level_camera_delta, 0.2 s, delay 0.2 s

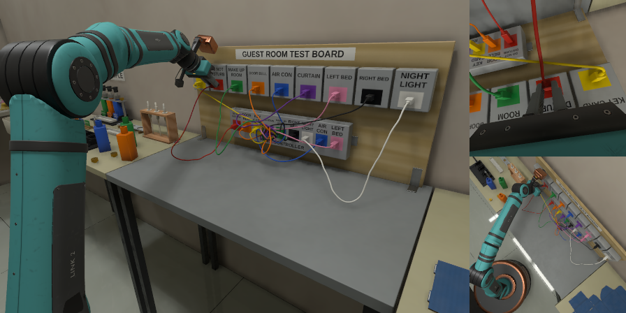R -95 177 1148, 47 65 60, -79 0 62, 16. Camera 446, -2 39 92, 100 5 0

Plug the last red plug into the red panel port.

R504500504501500499484
